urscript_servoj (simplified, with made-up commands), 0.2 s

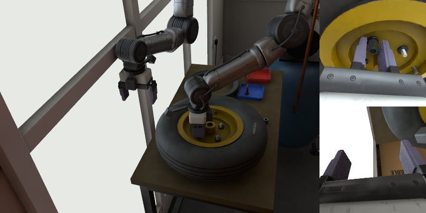R joints 6 1 13 101 -1 -106 -13, 420 -315 251, 0 0 -100, 0 100 0, 94. L joints 29 -12 -68 45 24 -70 157, 390 -117 110, 0 0 -100, -99 -16 0, 24. Torso joints 655. Camera 1198 94 837, -74 -32 -59, -33 94 -10
right: servoj([0.0966, 0.0092, 0.2183, 1.7577, -0.0122, -1.8545, -0.2214])
right: rq_move(0)
left: servoj([0.5068, -0.2157, -1.1945, 0.7896, 0.4236, -1.2162, 2.7438])
left: rq_move(191)
set_torso([0.655])

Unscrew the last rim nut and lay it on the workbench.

left: servoj([0.5076, -0.2140, -1.1991, 0.7955, 0.4263, -1.2189, 2.7287])
left: rq_move(171)
